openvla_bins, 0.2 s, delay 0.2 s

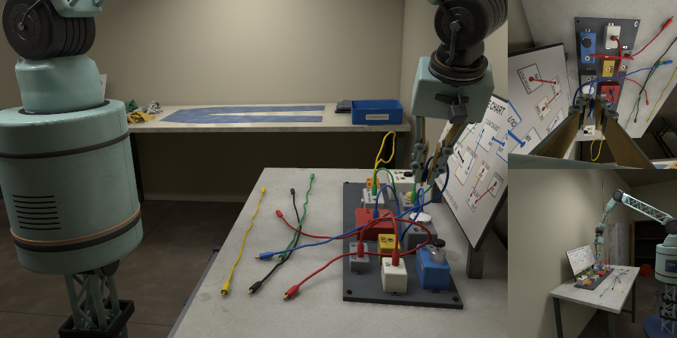R 358 5 910, 6 72 69, -96 -16 25, 12. Base. Camera 501, -5 -95 -31

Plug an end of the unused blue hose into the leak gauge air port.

129 146 134 127 126 122 1 128 128 128
